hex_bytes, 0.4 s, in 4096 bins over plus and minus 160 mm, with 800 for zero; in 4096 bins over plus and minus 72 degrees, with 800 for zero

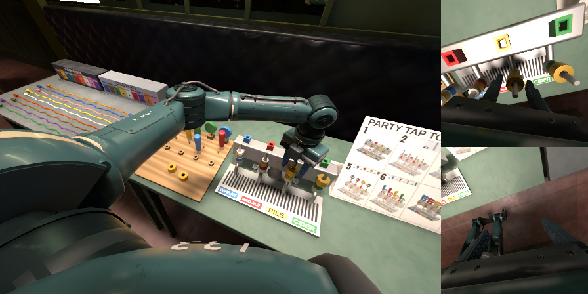R 460 202 -36, 0 100 0, 85 0 -52, 110. L 225 438 342, 0 100 0, 59 0 -81, 47. Base. Head 32 45. Camera 586, 0 71 71, 100 0 0

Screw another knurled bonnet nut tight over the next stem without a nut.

8008008008008008000007FF803781800800800919800800800800800
